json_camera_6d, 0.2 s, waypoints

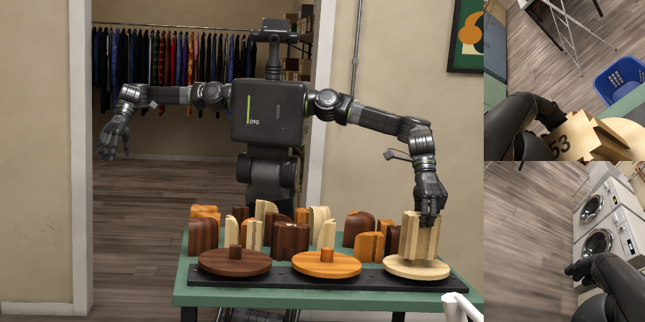R -422 -21 1827, -5 98 20, -29 18 -94, 96, tips 15 -12 123, 21 106 124, 4 106 125, -13 107 122, -28 104 102. L 508 168 1504, -4 98 21, -3 -21 98, 39, tips 16 -16 124, 24 -70 125, 6 -70 125, -10 -43 56, -22 -41 51. Base. Camera 623, 5 -98 -20
{"right": {"position": [-0.422, -0.021, 1.827], "rotation": [0.957, 0.106, -0.272, -0.287, 0.175, -0.942], "gripper": 0.096, "thumb": [0.015, -0.012, 0.123], "index": [0.021, 0.106, 0.124], "middle": [0.004, 0.106, 0.125], "ring": [-0.013, 0.107, 0.122], "little": [-0.028, 0.104, 0.102]}, "left": {"position": [0.508, 0.168, 1.504], "rotation": [-0.999, -0.030, -0.039, -0.032, -0.207, 0.978], "gripper": 0.039, "thumb": [0.016, -0.016, 0.124], "index": [0.024, -0.070, 0.125], "middle": [0.006, -0.070, 0.125], "ring": [-0.010, -0.043, 0.056], "little": [-0.022, -0.041, 0.051]}, "base": [0.000, 0.000, 0.000]}

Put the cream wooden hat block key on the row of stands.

{"right": {"position": [-0.422, -0.021, 1.827], "rotation": [0.957, 0.106, -0.269, -0.284, 0.172, -0.943], "gripper": 0.096, "thumb": [0.015, -0.012, 0.123], "index": [0.021, 0.106, 0.124], "middle": [0.004, 0.106, 0.125], "ring": [-0.013, 0.107, 0.122], "little": [-0.028, 0.104, 0.102]}, "left": {"position": [0.506, 0.182, 1.507], "rotation": [-0.999, -0.031, -0.039, -0.032, -0.207, 0.978], "gripper": 0.025, "thumb": [0.019, -0.055, 0.112], "index": [0.022, -0.051, 0.120], "middle": [0.005, -0.049, 0.117], "ring": [-0.010, -0.043, 0.056], "little": [-0.021, -0.041, 0.051]}, "base": [0.000, 0.000, 0.000]}
